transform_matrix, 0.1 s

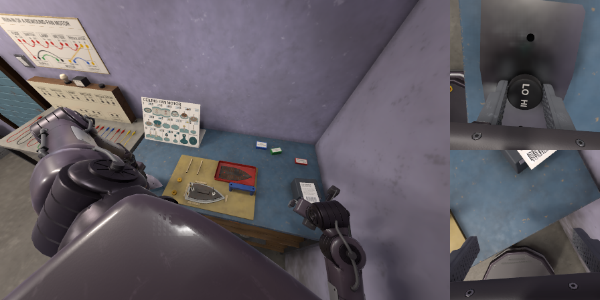R 433 -101 237, 34 0 -94, 0 -100 0, 110. L 165 671 47, 0 0 -100, 91 41 0, 39. Head 36 51. Camera 115 48 838, 51 37 -78, 59 -81 0
right matrix: 0.939 0.000 0.343 0.433 0.000 -1.000 0.001 -0.101 0.343 -0.001 -0.939 0.237; gripper: 0.110
left matrix: -0.415 0.910 0.002 0.165 0.910 0.415 -0.002 0.671 -0.003 0.001 -1.000 0.047; gripper: 0.039
head: 0.629 0.891

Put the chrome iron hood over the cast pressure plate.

left matrix: -0.414 0.910 0.001 0.165 0.910 0.414 -0.003 0.672 -0.003 0.000 -1.000 0.066; gripper: 0.029
head: 0.627 0.892
